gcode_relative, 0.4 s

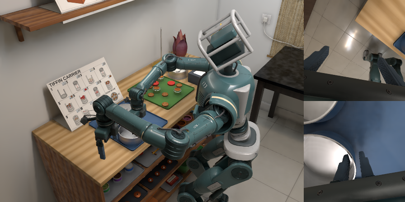R 466 66 42, 0 0 -100, -22 -97 0, 22. L 443 451 242, 1 1 -100, 0 -100 -1, 110. Base. Camera -2 1194 1050, 26 -78 -57, -95 -30 -3

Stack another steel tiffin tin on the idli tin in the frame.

T1 G91 G1 X0.0 Y0.0 Z0.0 A0.0 B0.0 C0.0 S1.9
